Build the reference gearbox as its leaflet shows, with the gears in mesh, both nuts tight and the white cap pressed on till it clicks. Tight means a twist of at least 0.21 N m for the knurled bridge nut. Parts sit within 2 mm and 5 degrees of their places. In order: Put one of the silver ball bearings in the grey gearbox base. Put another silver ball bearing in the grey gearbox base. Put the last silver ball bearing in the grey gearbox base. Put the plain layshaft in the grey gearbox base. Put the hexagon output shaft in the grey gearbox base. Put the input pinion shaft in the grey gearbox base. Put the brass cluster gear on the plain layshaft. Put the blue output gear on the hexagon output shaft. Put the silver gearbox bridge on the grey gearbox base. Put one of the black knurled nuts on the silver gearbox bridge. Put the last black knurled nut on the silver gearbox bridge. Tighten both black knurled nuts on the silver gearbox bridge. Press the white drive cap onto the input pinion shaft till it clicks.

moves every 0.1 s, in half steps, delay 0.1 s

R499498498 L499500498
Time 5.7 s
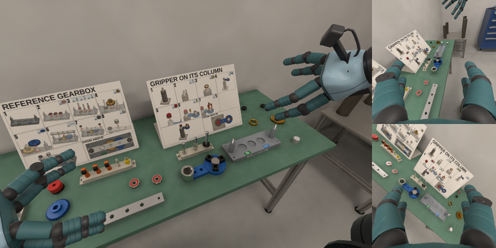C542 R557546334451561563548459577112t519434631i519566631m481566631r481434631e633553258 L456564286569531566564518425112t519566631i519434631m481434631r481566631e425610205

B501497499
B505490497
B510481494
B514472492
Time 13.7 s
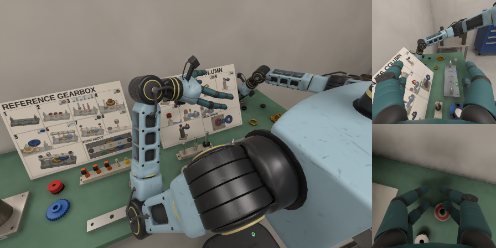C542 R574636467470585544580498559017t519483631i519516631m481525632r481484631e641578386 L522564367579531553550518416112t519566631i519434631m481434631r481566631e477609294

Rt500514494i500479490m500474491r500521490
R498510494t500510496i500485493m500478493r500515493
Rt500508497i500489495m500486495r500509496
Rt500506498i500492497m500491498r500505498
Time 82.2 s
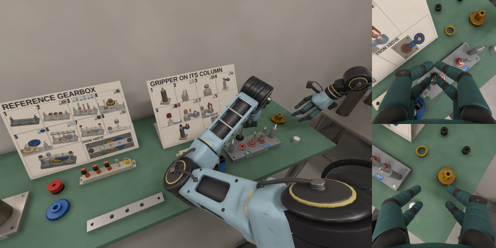C542 R627617402461588528558500582047t519468631i519531631m481531631r481469631e711556343 L558609378513588546596502471003t519510631i519491631m481488632r481511631e501592305

Lr500486494
Lm500515494
hold
Lm500516493
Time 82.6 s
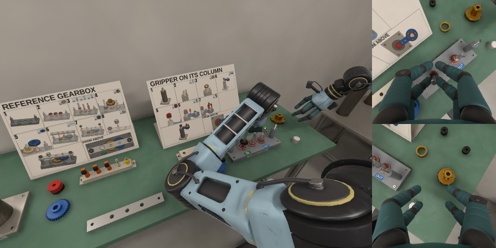C542 R627617402461588528558500582047t519468631i519531631m481531631r481469631e711556343 L561611376513588546595502469003t519510631i519491631m481488632r481511631e502594304

L499498496r500485494
hold
Lm500516493
Lm500517493r500484494
Lm500517492r500484493
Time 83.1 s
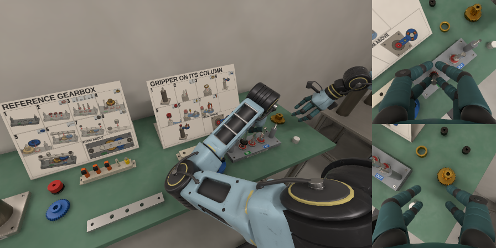C542 R627617402461588528558500582047t519468631i519531631m481531631r481469631e711556343 L561611376513588546595502469003t519510631i519491631m481489632r481511632e502594304

Lr500483493
Lm500517492
Lr500483492
Lm500518492r500482492
hold
L499502498m500518491r500482491
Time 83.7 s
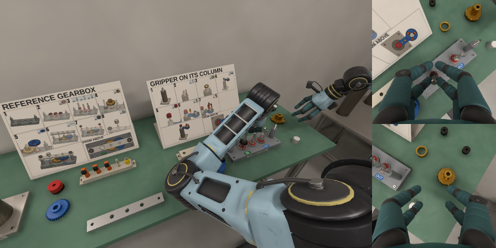C542 R627617402461588528558500582047t519468631i519531631m481531631r481469631e711556343 L561611376513588546595502469003t519510631i519491631m481489632r481511632e502594304

L499506498497500499500m500519491
L499510498r500481491
L499514498r500481491
L499518498
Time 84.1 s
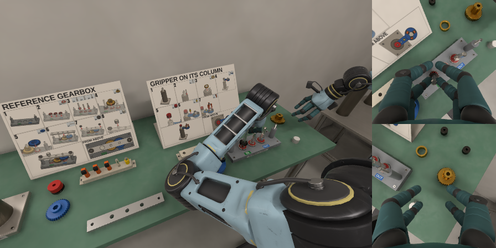C542 R627617402461588528558500582047t519468631i519531631m481531631r481469631e711556343 L561613376514588545595501469003t519510631i519491631m481489632r481511632e502594304

L499518498m500520490r500481490
Lr500480490
hold
hold
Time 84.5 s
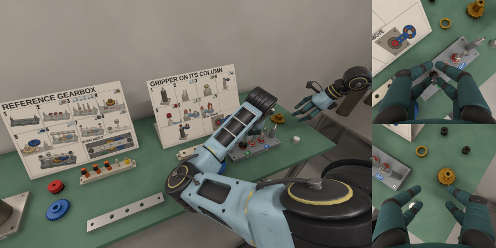C542 R627617402461588528558500582047t519468631i519531631m481531631r481469631e711556343 L561615376514588545595501469003t519510631i519491631m481489632r481511632e502595303

Lm500521490
hold
Lt500501501i500498500m500520490r500481490
L499500496t500510501i500489500m500510492r500490492
Lt500510500m500509492r500492492
L499502498m500507492r500493492
L499500498m500506494r500495494
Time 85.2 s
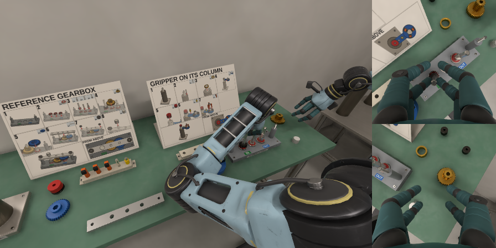C542 R627617402461588528558500582047t519468631i519531631m481531631r481469631e711556343 L561616376514588545595501469017t519517632i519484631m481489630r481512630e502595302

Li500499500m500504496r500496496
Lm500502498r500497498
Lm500501499r500498499
Lm500500501r500499500
Lm500499501r500501501
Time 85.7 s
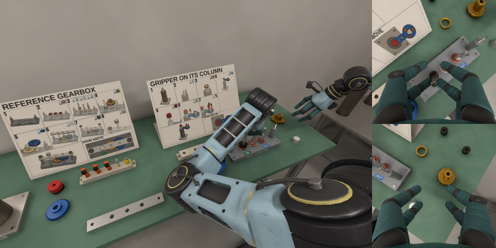C542 R627617402461588528558500582047t519468631i519531631m481531631r481469631e711556343 L561616376514588545595501469024t519520631i519480631m481488627r481513627e502595302

Lm500498502r500502502
Lt500503500i500497500m500493502r500507503
Lm500492503r500508503
Lm500492502r500508502
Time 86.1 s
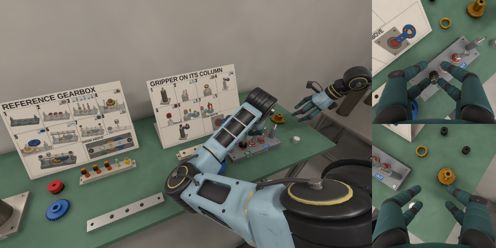C542 R627617402461588528558500582047t519468631i519531631m481531631r481469631e711556343 L561616376514588545595501469025t519520631i519480631m481485629r481515629e502595302

hold
Lr500503501
hold
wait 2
R489500515500502500500t500495500i500505500m500505500r500495500 L499480496
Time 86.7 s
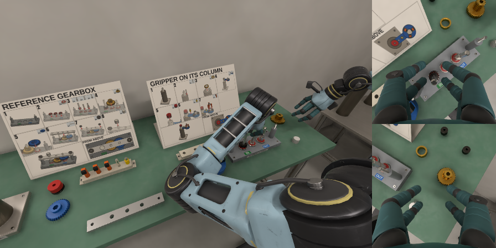C542 R627617402461588528558500582047t519468631i519531631m481531631r481469631e711556343 L561616376514588545595501469030t519523631i519477631m481477631r481523631e502595302

R481502538 L494460496t500505500i500495500m500494501r500505500
R468506566500504500500 L471448486
R459508585500506500500 L440450474502500499500m500495500
R455514591 L412464462e445488444
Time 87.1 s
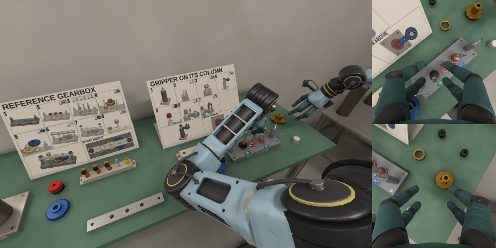C542 R625618407461588528558500581055t519464631i519535631m481535631r481465631e708560347 L560611375514588545595501469036t519526631i519474631m481474631r481526631e501593303

R457520586503506501500i500501500 L396480455
R466528565503506501500e451530543 L395494454
R478532543 L401500458502500499500
R489524522502504499500 L419502465
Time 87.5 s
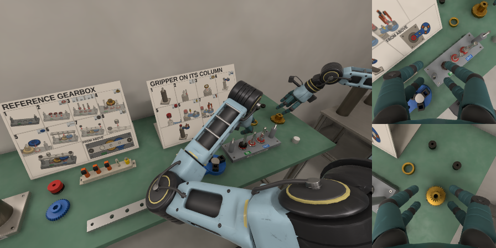C542 R618621421461588529561501579056t519464631i519536631m481536631r481464631e699567357 L545607369514588546595500469040t519528631i519472631m481472631r481528631e491591293

L439502473
L463500483499502498500
L481500490
hold
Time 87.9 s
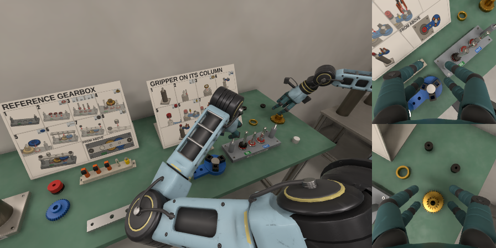C542 R617624424462588530562500578056t519464631i519536631m481536631r481464631e697569359 L534607365515587546595500469040t519528631i519472631m481472631r481528631e485589282

L499500496500500500500
L499498498
hold
hold
R499512496t500503500i500496500m500496500r500504500
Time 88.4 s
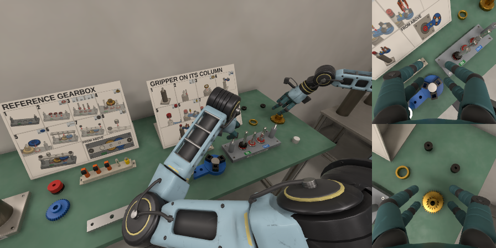C542 R617624424462588530562500578056t519464631i519536631m481536631r481464631e697569359 L533607365516587546595500468040t519528631i519472631m481472631r481528631e485588281

R497526493t500510499i500485498m500485498r500515498
R497534493t500504500i500494500m500495500r500505500
R497536493t500513498i500482496m500482496r500518496
R500534496t500498501i500504501m500504501r500496501
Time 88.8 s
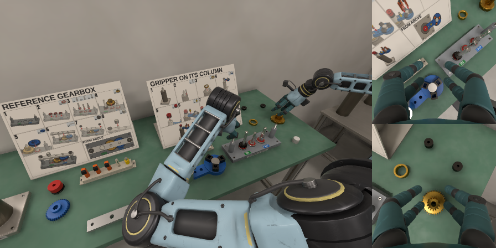C542 R617628424462588530562500578041t519470630i519527630m481528630r481472630e696570359 L533607365516587546595500468040t519528631i519472631m481472631r481528631e485588281

R499532496
R499522498
Rt500507500i500494501m500495501r500506501
R501504497t500512500i500488500m500488500r500512500
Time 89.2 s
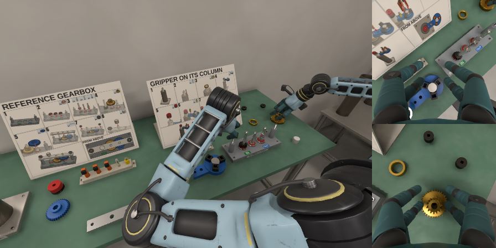C542 R616633423462588530562500578045t519469631i519530631m481530631r481470631e696571359 L533607365516587546595500468040t519528631i519472631m481472631r481528631e485588281

R501502497t500512500i500488500r500512500
Rt500512500i500489500m500488500r500511500
Rt500503498i500494497m500492497r500508497
Rt500508496i500485493m500480492r500520492
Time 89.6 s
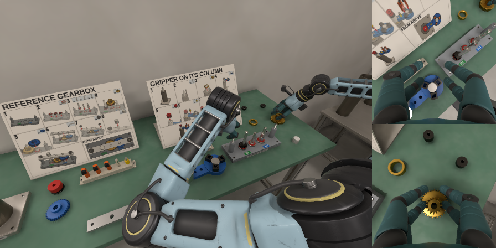C542 R617633423462588530562500578017t519484631i519517631m481523632r481478632e696571359 L533607365516587546595500468040t519528631i519472631m481472631r481528631e485588281

Rt500513492i500476486m500469484r500531484
Rt500514493i500477487m500467483r500533483
Rt500509496i500486492
Rt500506497m500468484
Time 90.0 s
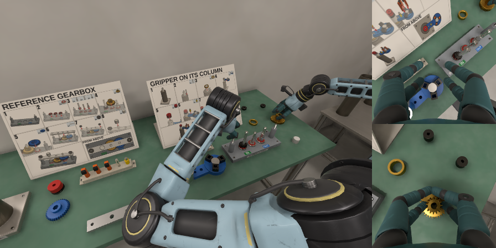C542 R617634423462588530562500578000t519491626i519502624m481522631r481479631e696572359 L533607365516587546595500468040t519528631i519472631m481472631r481528631e485588281

Ri500490495
hold
hold
Ri500490494
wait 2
R488480498500492500500
R475458497500482500500
R446436494500472500500
R418424488500464500500
R399422478500458500500
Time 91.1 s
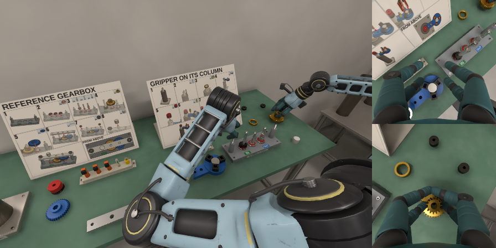C542 R614631423461588528558500582000t519491626i519502624m481522631r481479631e694571360 L533607365516587546595500468040t519528631i519472631m481472631r481528631e485588281

R390424468500456500500
R392426455500456500500
R396430440500456500500
R407434423501456502500
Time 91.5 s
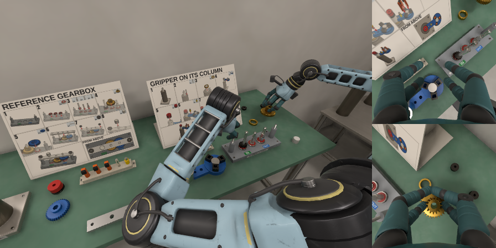C542 R596617419455588517535500594000t519491626i519502624m481522631r481479631e684571367 L533607365516587546595500468040t519528631i519472631m481472631r481528631e485588281

R416440409501456502500
R426446396500456500500
R435454386500456500500
R443464379500456500500
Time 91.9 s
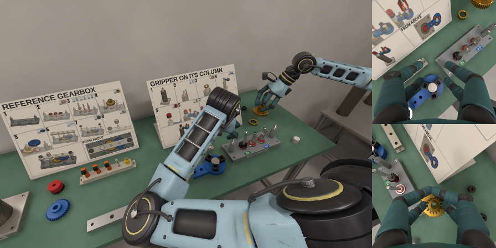C542 R581608406452588506511500599000t519491626i519502624m481522631r481479631e677570371 L533607365516587546595500468040t519528631i519472631m481472631r481528631e485588281

R448474376500456500500
R456492380500456500500
R462512390497456499500
R474530420497460499500
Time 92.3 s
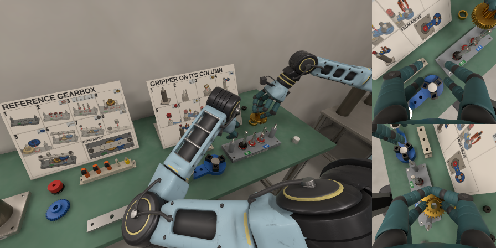C542 R572603386452588494486499599000t519491626i519502624m481522631r481479631e672570373 L533607365516587546595500468040t519528631i519472631m481472631r481528631e485588281

R486538449498466501500
R495530476498476501500
R500516489
hold
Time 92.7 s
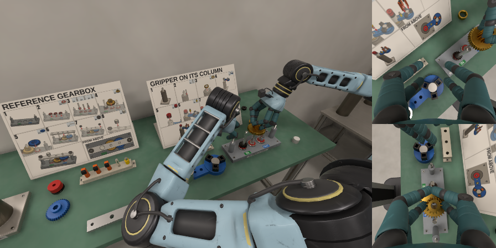C542 R568608376454588485468500595000t519491626i519502624m481522631r481479631e668574373 L533607365516587546595499468040t519528631i519472631m481472631r481528631e485588281

hold
R501498497
hold
hold
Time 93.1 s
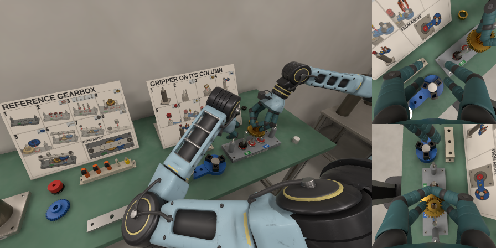C542 R568610375455587482465501594000t519491626i519502624m481522631r481479631e668574373 L533607365516587546595499468040t519528631i519472631m481472631r481528631e485588281

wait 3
R502500499502496499500
R504504500502490499500
R504514499
R504524499500494500500
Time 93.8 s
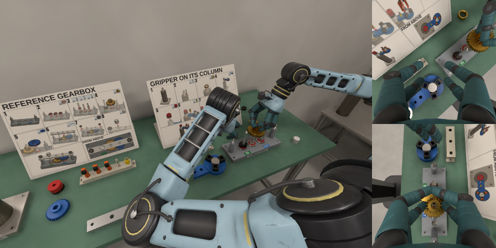C542 R568611376456588482462500592000t519491626i519502624m481522631r481479631e668574373 L533607365516587546595499468040t519528631i519472631m481472631r481528631e485588281

R502532499
R502536499
R501538497
R501538497
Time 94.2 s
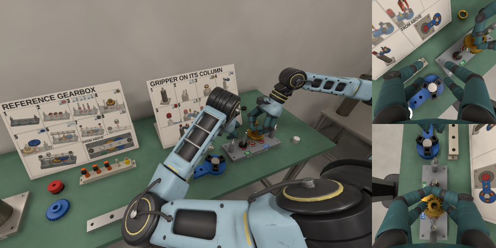C542 R569616376456588480460500592000t519491626i519502624m481522631r481479631e668576372 L533607365516587546595499468040t519528631i519472631m481472631r481528631e485588281

R501538497
R504536499
R504524499
hold
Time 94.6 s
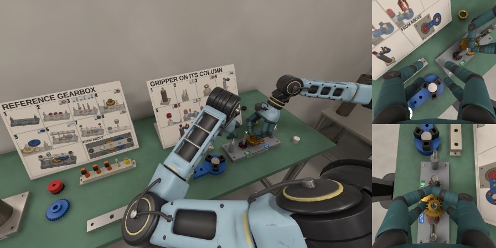C542 R569623376456588480460500592000t519491626i519502624m481522631r481479631e668578371 L533607365516587546595499468040t519528631i519472631m481472631r481528631e485588281

hold
R501498497
hold
hold
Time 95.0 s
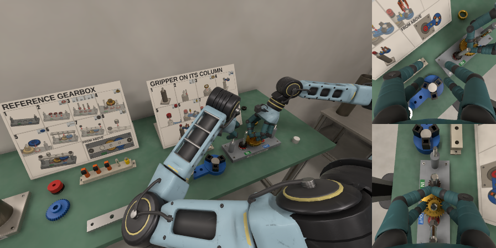C542 R569624376456588481460500592000t519491626i519502624m481522631r481479631e668579371 L533607365516587546595499468040t519528631i519472631m481472631r481528631e485588281

R502504499
R502510499
R502510499
hold
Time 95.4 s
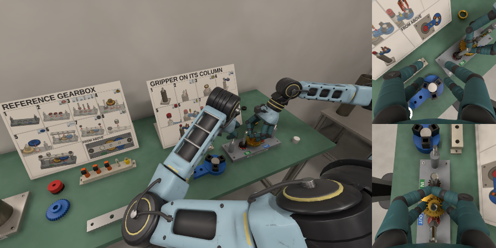C542 R569625376456588481460500592000t519491626i519502624m481522631r481479631e668579371 L533607365516587546595499468040t519528631i519472631m481472631r481528631e485588281

R501500497
hold
hold
hold
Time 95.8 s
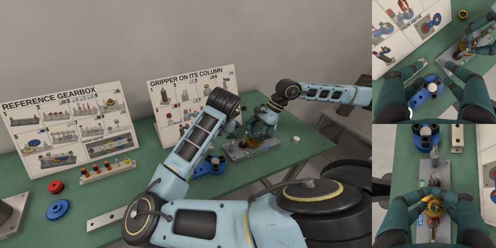C542 R569626375456588481460500592000t519491626i519502624m481522631r481479631e668580371 L533607365516587546595499468040t519528631i519472631m481472631r481528631e485588281

R502498499t500501499i500497498m500475489r500524489
Rt500490503i500513505m500492497r500507497
Rt500481505i500526507m500506500r500493500
R501498497t500481504i500527506m500509500r500491500
Rm500509500r500491500
Rm500506500r500494500
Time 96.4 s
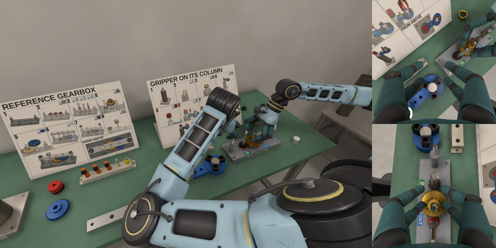C542 R569626376456588481460500592035t519473631i519524630m481527631r481473631e668580371 L533607365516587546595500468040t519528631i519472631m481472631r481528631e485588281

Rm500502500r500498500
R502500499
Rr500501500
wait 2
R502472499500502500500 L476502488500488500500t500505500i500495500m500495500r500505500
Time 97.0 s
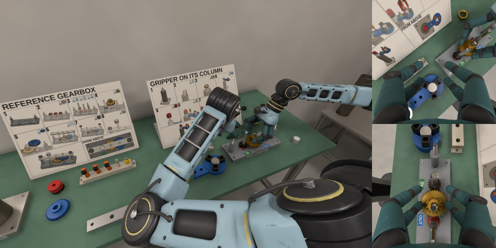C542 R569626376456588481460500592044t519470631i519530631m481531631r481470631e668580371 L533607365516587546595499468040t519528631i519472631m481472631r481528631e485588281

R506446500500508500500 L448506478500478500500
R526424507500522500500t500505499i500493499m500493499r500507499 L412508464500468500500
R552422516500534500500t500502500i500498500m500498500r500502500 L389510454501466502500
R580438528500544500500t500506499i500491499m500491498r500509498e584458484 L374512449501464502500e470444392
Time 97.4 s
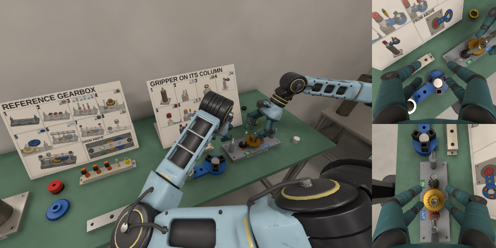C542 R570619376455588483464500593043t519471631i519529631m481530631r481471631e670577371 L526608362512587547597499477048t519532631i519468631m481468631r481532631e482586275

R601460537500548500500t500499501i500501501m500501501r500499501 L367512448501466502500
R613482541500548500500 L364514447501464502500
R617496544500550500500m500503501r500496501 L363512447499464503500
R618508543499550498500t500499500m500502500 L364512445499464503500
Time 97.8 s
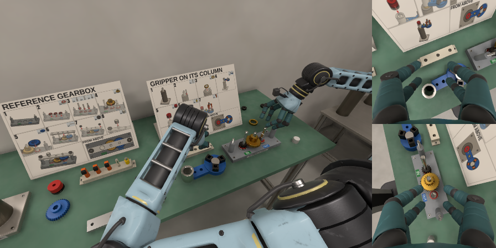C542 R586611383451587497493500600038t519473631i519526631m481527631r481474631e685571367 L502611353501587549600499500049t519533631i519468631m481467631r481533631e477575256

R617514544499550498500 L364512447499466503500
R617518544499550498500 L364510447501466502500
R617518544500548500500 L363508447501466502500
R617518544500550500500 L360508446501464502500
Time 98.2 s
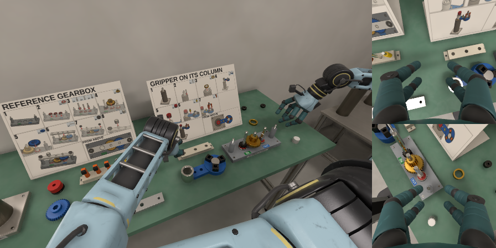C542 R605613390453588510521500598039t519472631i519527631m481528631r481472631e700565356 L479613345491587548598500519049t519533631i519467631m481467631r481533631e476549245

R611516540500550500500 L360510446501464502500
R595514533499550498500 L359510444501464502500
R575510526501546497500 L359512444501464502500
R547506516502534499500 L362512445501464502500
